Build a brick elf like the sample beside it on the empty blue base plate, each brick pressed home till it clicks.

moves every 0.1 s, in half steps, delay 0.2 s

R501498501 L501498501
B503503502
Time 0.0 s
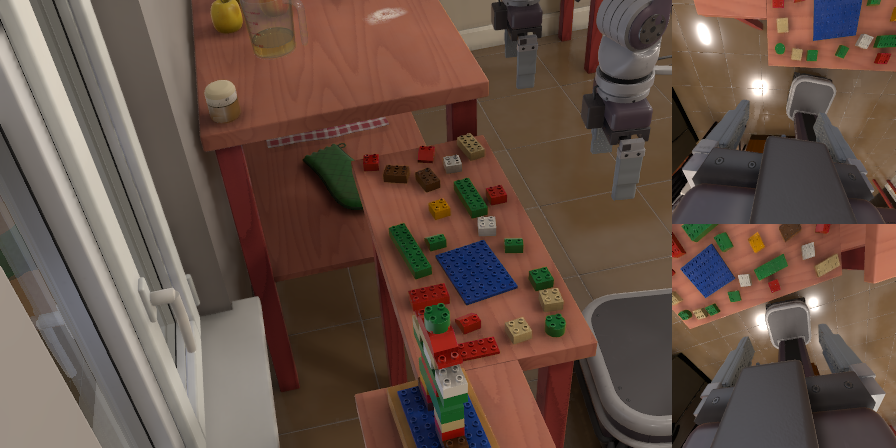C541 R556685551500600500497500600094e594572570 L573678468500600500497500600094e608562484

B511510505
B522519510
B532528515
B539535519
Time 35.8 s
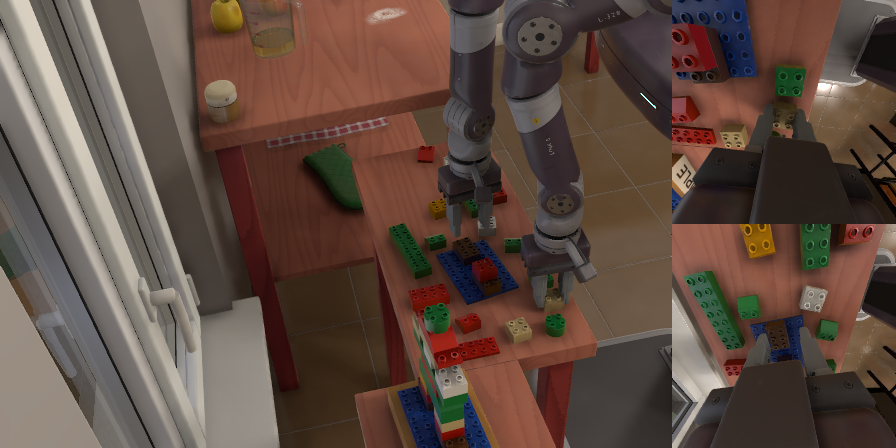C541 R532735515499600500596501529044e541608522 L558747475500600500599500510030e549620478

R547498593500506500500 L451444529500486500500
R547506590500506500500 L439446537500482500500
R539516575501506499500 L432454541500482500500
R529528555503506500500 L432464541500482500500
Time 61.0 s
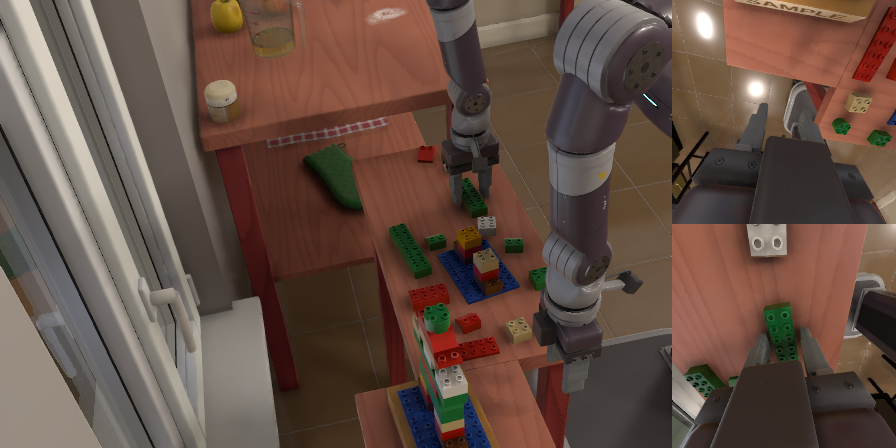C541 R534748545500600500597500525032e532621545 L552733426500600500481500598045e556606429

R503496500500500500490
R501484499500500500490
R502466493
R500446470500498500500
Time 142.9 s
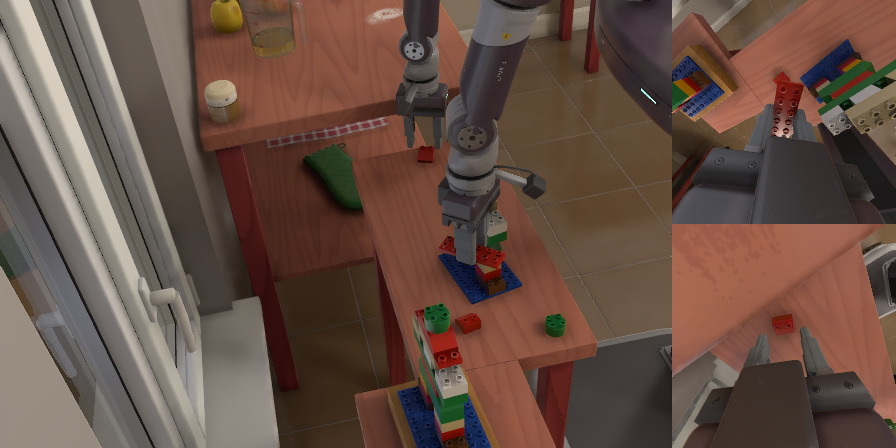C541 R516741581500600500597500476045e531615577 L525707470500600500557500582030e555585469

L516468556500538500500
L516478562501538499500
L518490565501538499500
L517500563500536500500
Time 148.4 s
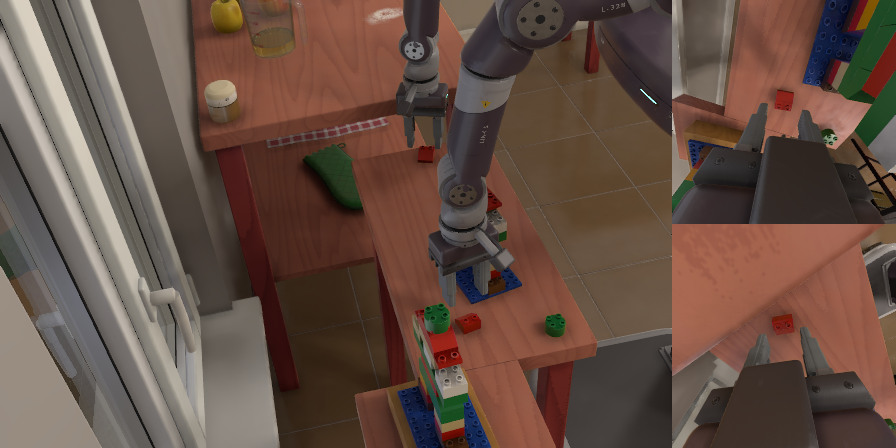C541 R516741581500600500597500476045e532615577 L522737467501600500593499536045e544614467

hold
L503500500
hold
hold
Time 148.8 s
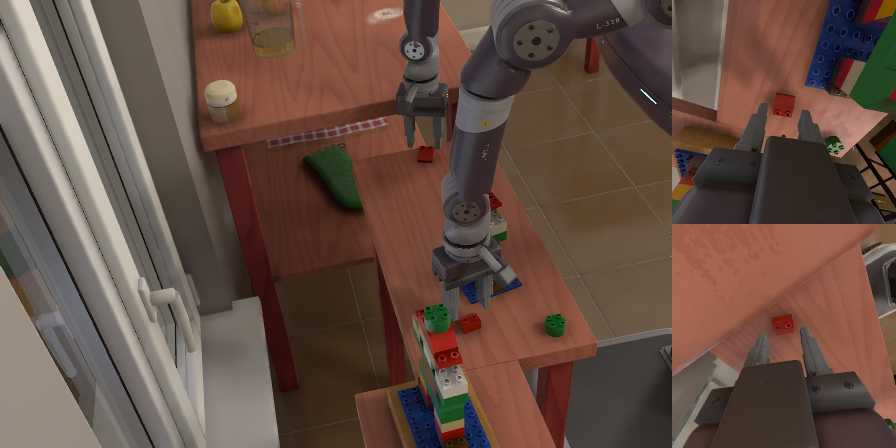C541 R516741581500600500597500476045e532615577 L523740467500600500593500536045e544617467

L501510499
L503520497
L503526497
L501524499
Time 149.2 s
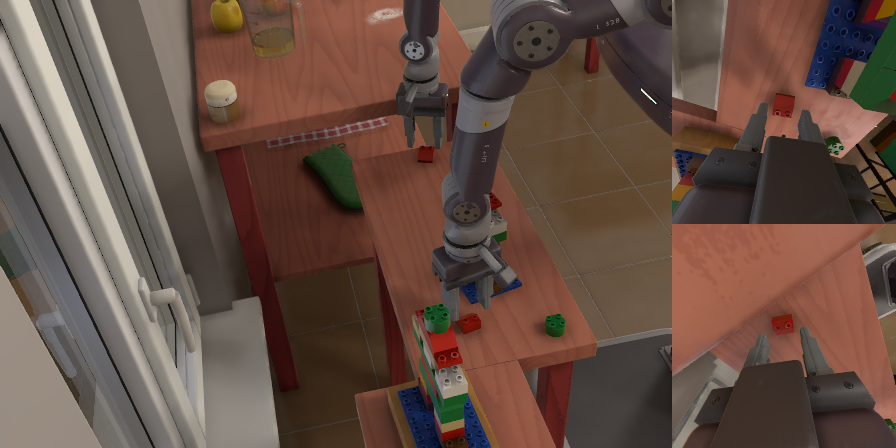C541 R516741581500600500597500476045e532615577 L523742467500600500593500536045e544619467

L501520499
L501512499
L501506499
L500502500
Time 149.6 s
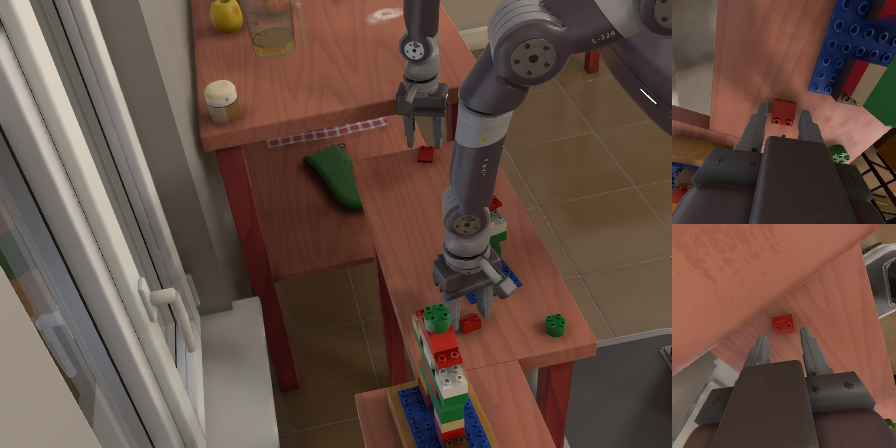C541 R516741581500600500597500476045e532615577 L523747466500600500593500536045e543623467

hold
hold
L503498500501500501460
L503498497501500501460
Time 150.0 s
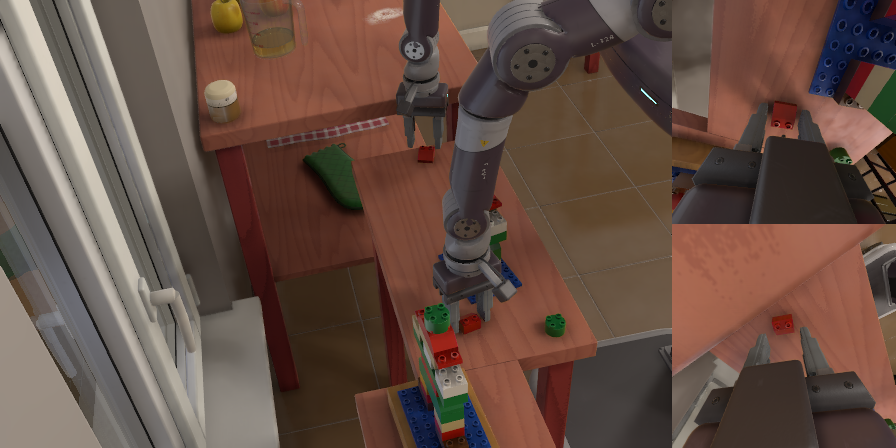C541 R516741581500600500597500476045e532615577 L523748467500600500593500536045e543624467

L503498497500500500463
hold
L500496500
L500486500
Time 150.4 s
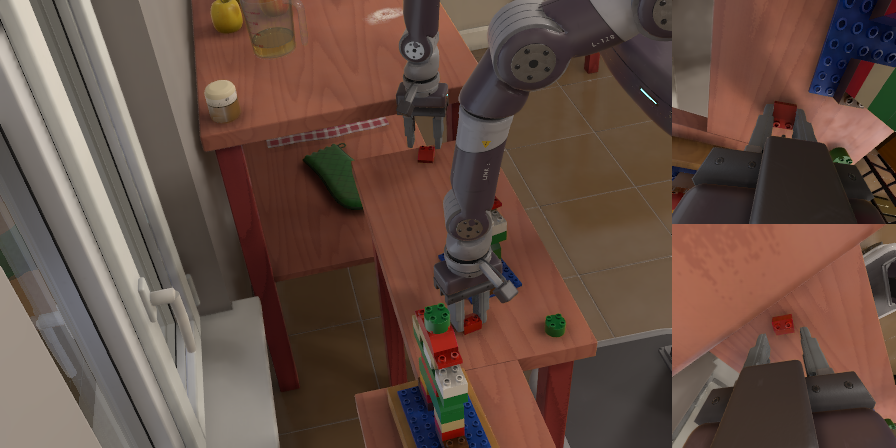C541 R516741581500600500597500476045e532615577 L523748466500600500593500536030e543624466

L501468501
L498444510
L493422520
L487410528
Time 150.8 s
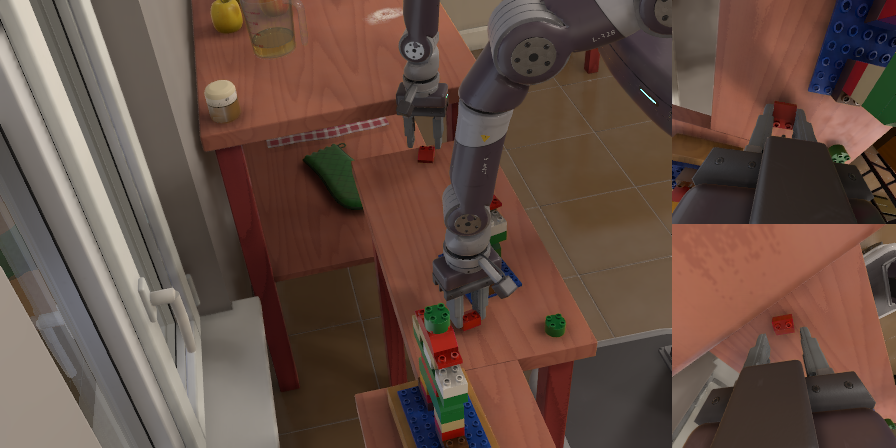C541 R516741581500600500597500476045e532615577 L523743467499600500593501536030e544617467

L486406532
L484406533
L483406535
L484406536
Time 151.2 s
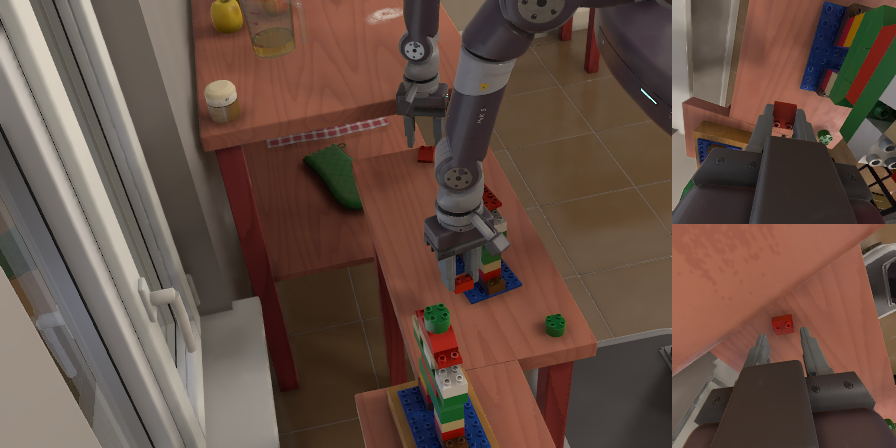C541 R516741581500600500597500476045e532615577 L520724473499600500593501536030e548600472

L491406541
L503412548
L517424557
L538450566
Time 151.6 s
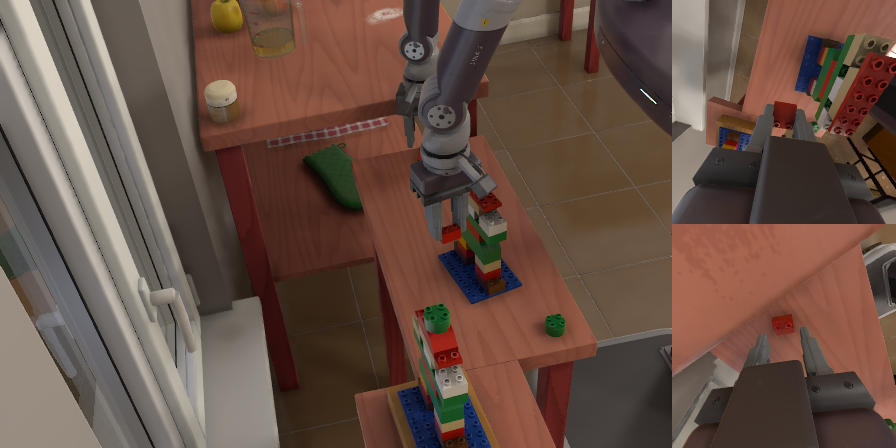C541 R516741581500600500597500476045e531615577 L517704482499600500593501536030e555586477

L555476566
L554498556
L543512542
L527516524
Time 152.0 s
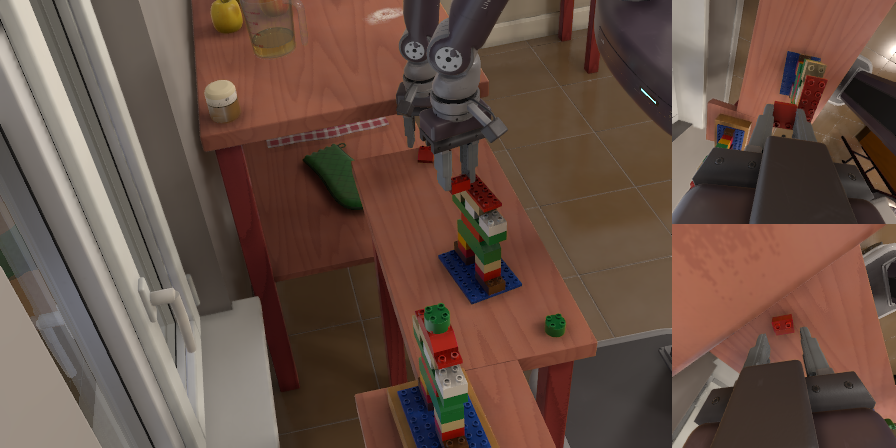C541 R516741581500600500597500476045e531615577 L525695496499600500593501536030e562579485

L511516509
L504510502
hold
hold
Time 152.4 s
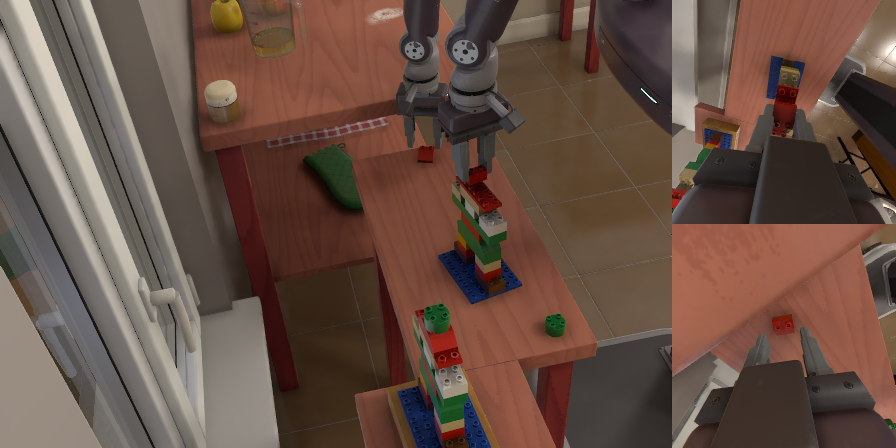C541 R516741581500600500597500476045e531615577 L529699500500600500593500536030e562581487

hold
R503508500 L501502499
R501520499 L501506499
R501524499 L501508499
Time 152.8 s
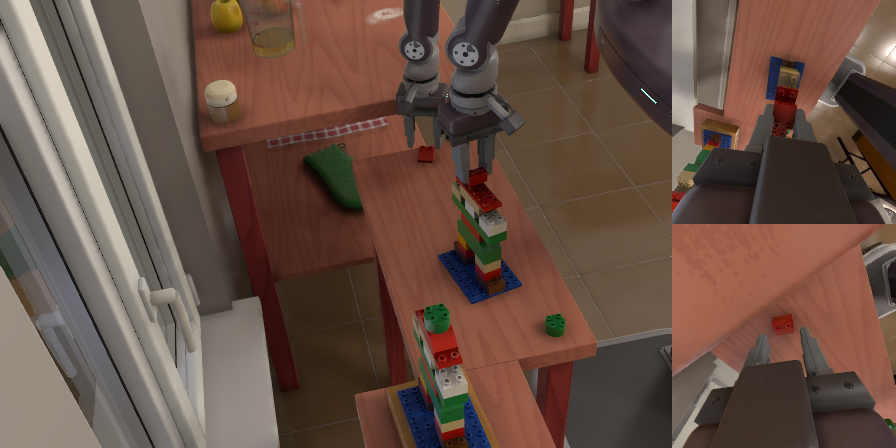C541 R516742581500600500597500476045e531616577 L530699500500600500593500536030e562581487

R501524499 L501508499
R503518497 L501508499
R503512497 L503510497
R501506499 L503516497
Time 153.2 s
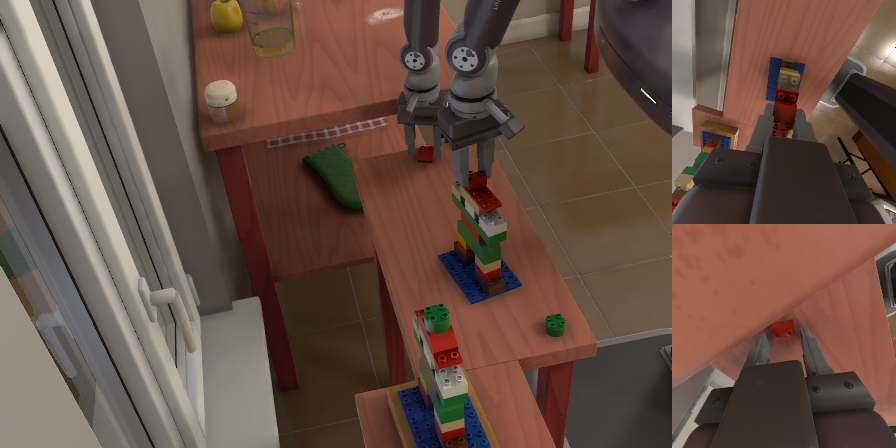C541 R516747581500600499597500475045e531621577 L529701501500600500593500536030e562583488

L503516497
R500500500 L503516497
hold
R499498499501500501460
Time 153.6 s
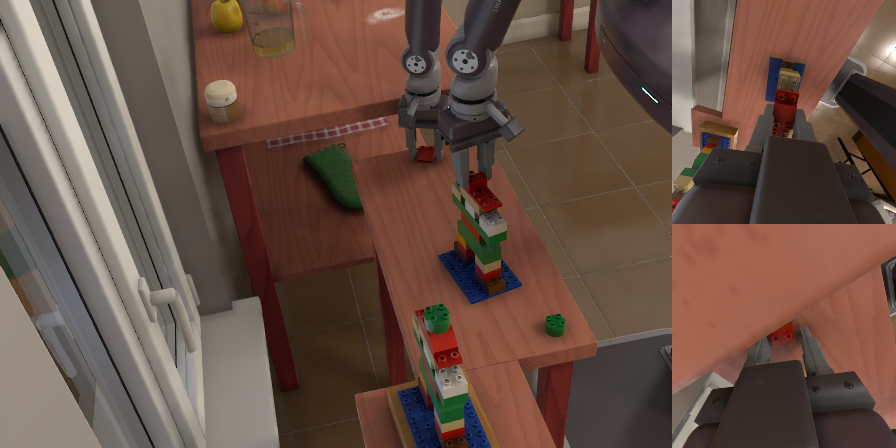C541 R516749581500600499597500476045e531623577 L529701501500600500593500536030e561584488

R500496497501500501460
R501498499500500500464
hold
L503512497
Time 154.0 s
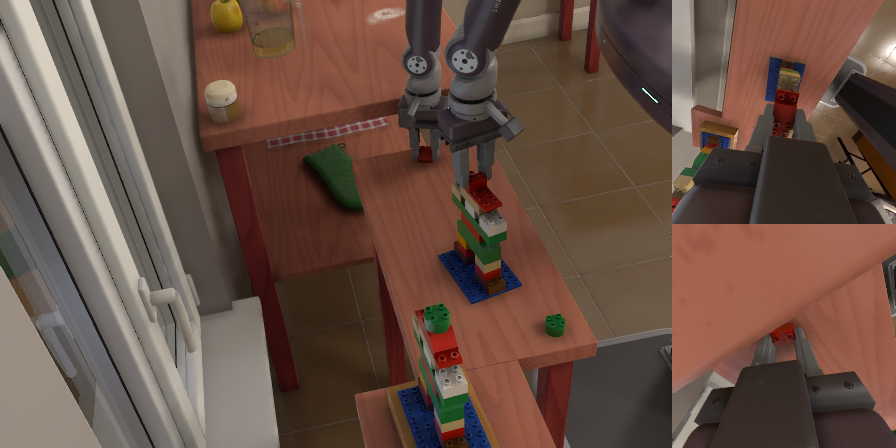C541 R516749581499600500597500476030e531623577 L529701501500600500593500536030e561584488

L503502497
L503498497
hold
hold
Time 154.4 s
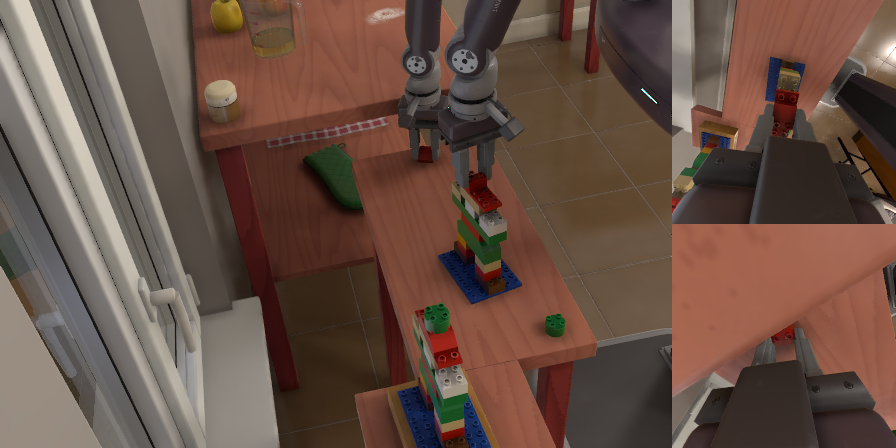C541 R516749581500600500597500475030e531623577 L529701501500600500593500536030e561583488

hold
hold
L503498497500500500515
hold
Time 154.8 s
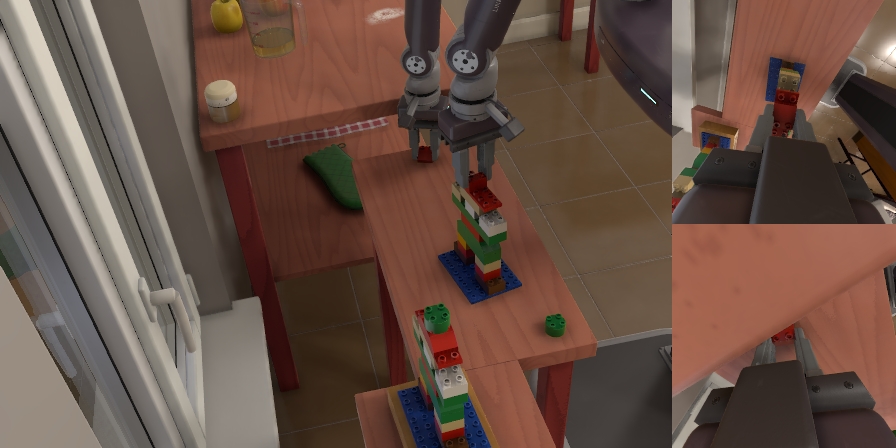C541 R516749581500600500597500475030e531623577 L529701501500600500593500536030e561583488

L501498499
hold
R501494499 L501496499
R503482497 L503482497
R503464494 L505468490
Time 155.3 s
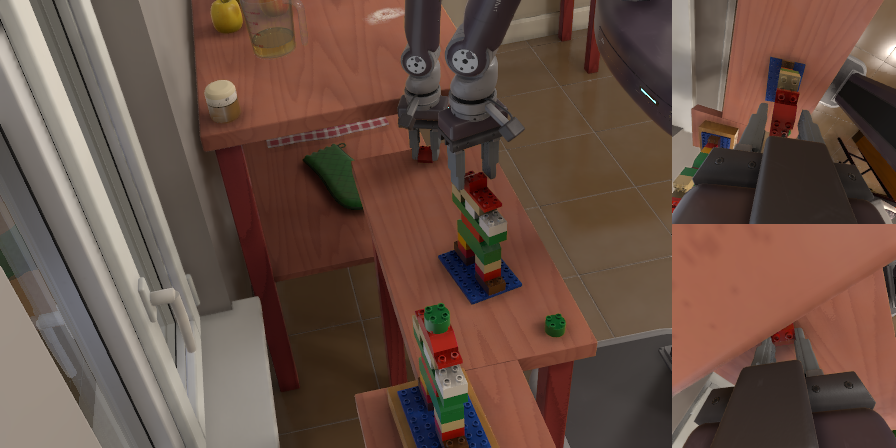C541 R516749581500600500597500475030e531622577 L529701500500600500593500536045e561583488

R509436483500490500500 L515462462500502500500
R516414467501480499500 L529466431500506500500
R522406450501474499500 L534490410500508500500
R527410438499472499500 L536518403500508500500
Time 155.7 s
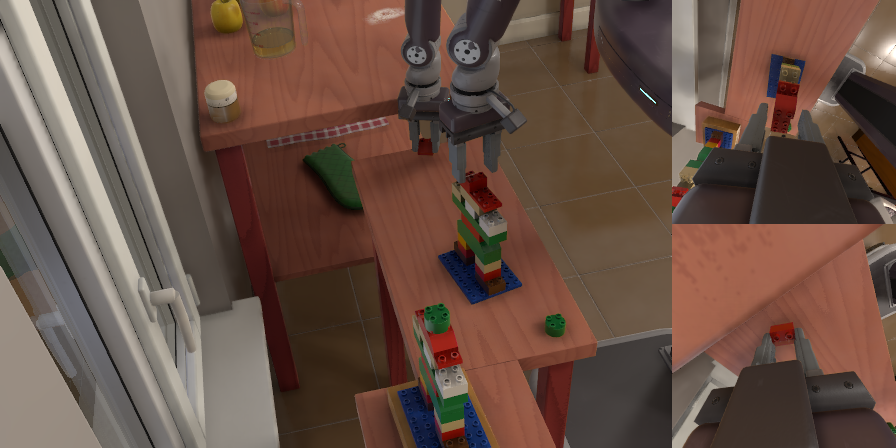C541 R517738579499600500598501480030e532610574 L531695495500600500594500535045e565576482

R529416433499472499500 L536540403500506500500
R529418431499472499500 L534550407499508501500
R530418429499472499500 L534558412497508500500
R532418428500472497500 L534562415499508499500
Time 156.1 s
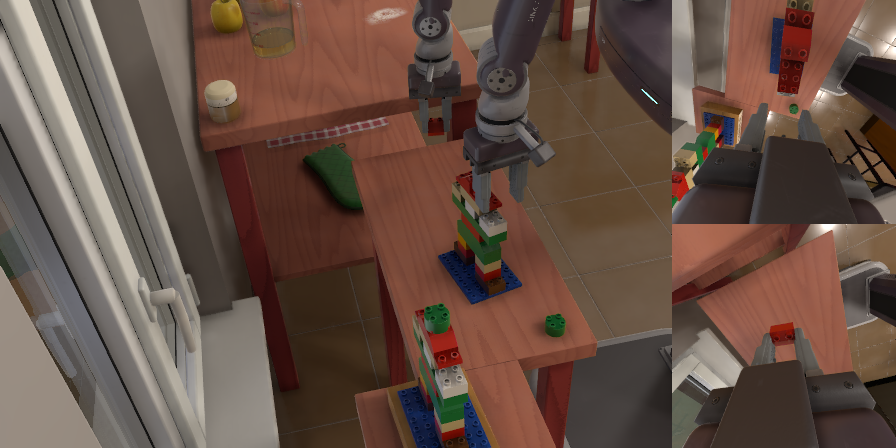C541 R522722568499600500600501498030e536596566 L538698477500600501595500531045e564577473

R532418428500472497500 L532564414499508501500
R532418428500472500500 L532564414499508501500e485558430
R532418428499472499500 L532566417500506500500e488562427
R532418428499474499500 L529566425500506500500
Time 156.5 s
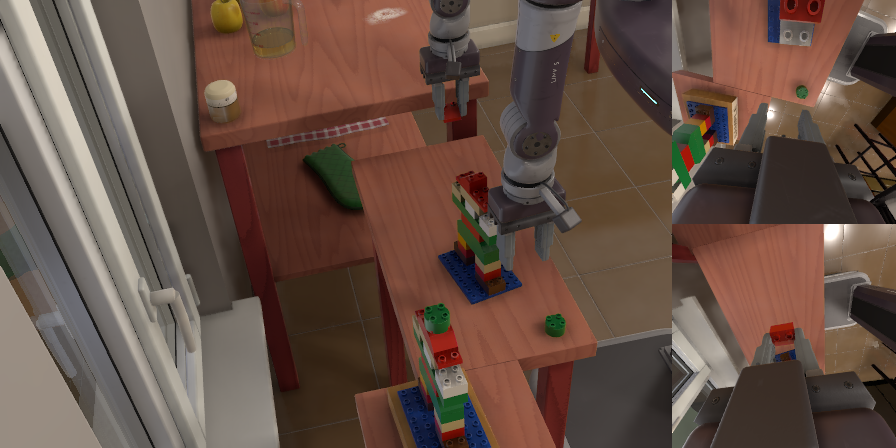C541 R529702551500600501598500521030e550575551 L545713457500600500597500524045e557589456

R532418428499484499500 L521562440501506501500
R532422428 L513556458499506501500
R528428421 L505540479
R524440413 L502524496499502501500
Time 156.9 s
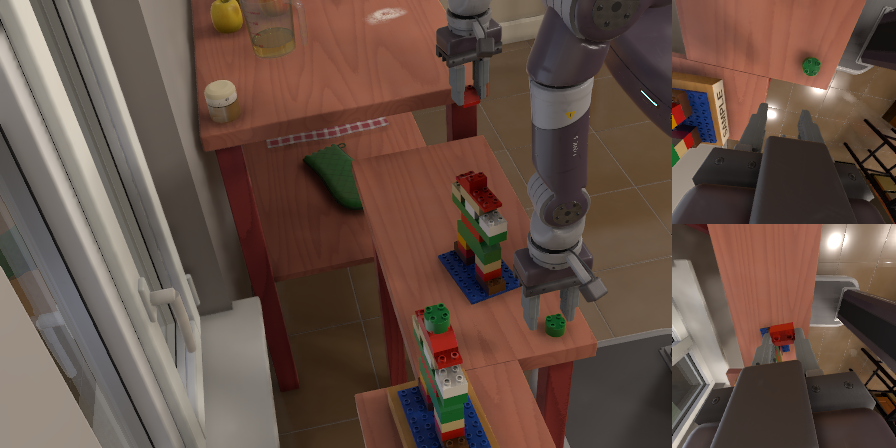C541 R535684536499600501594501535030e566562544 L551728442500600501598500520045e556602443

R514464403e522490485 L500512500e476512492
R504492394e498514450
R492524396499498499500e475532437
R486548402e462546429
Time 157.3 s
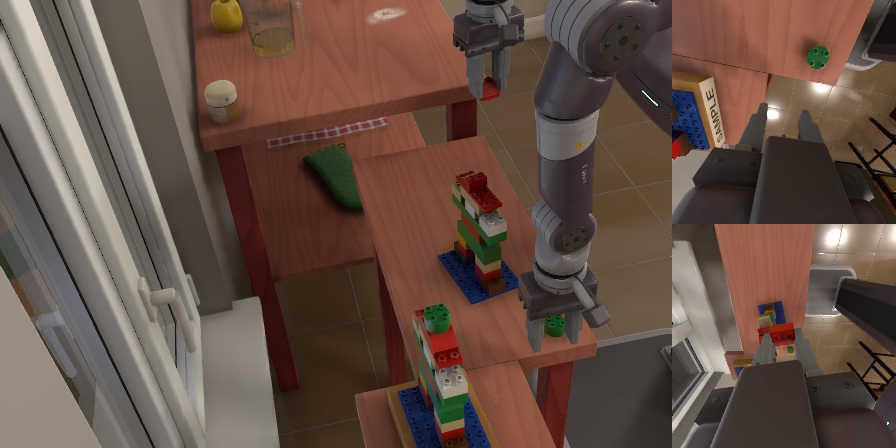C541 R539674516499600501594500535030e572560536 L551733440500600500598500518045e554606442

R484566414e458558430
R485574430e461562436
R489574456e466560450
R494568476e469554463 L503498503
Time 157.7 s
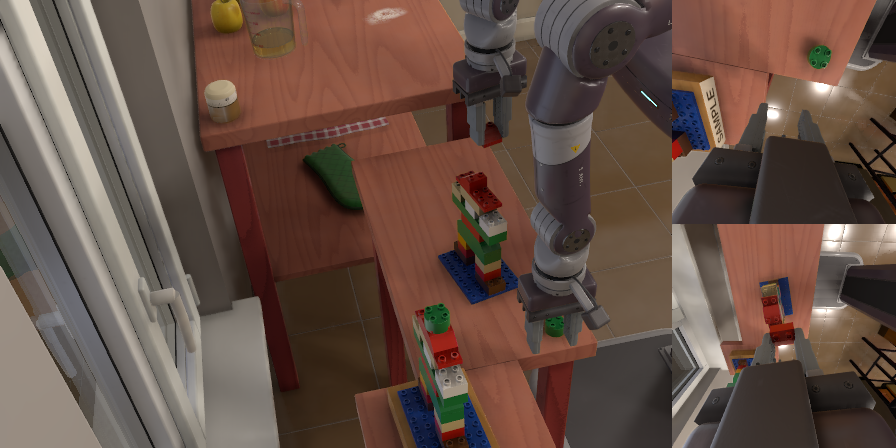C541 R535686497501600501593499536030e563572521 L551733440500600500598500518045e554606442

R498550491
R500530500
R501514504
hold
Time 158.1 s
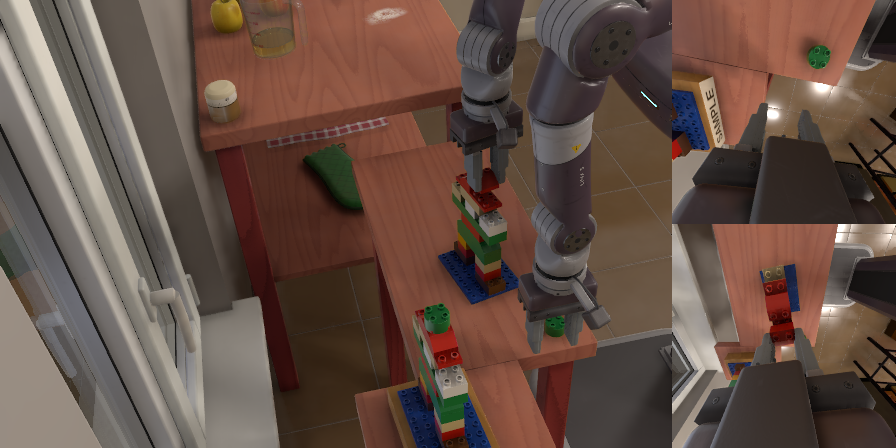C541 R534698492500600500593500536030e559580515 L551733440500600500598500518045e554606442

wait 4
L500498503
R501498504
hold
hold
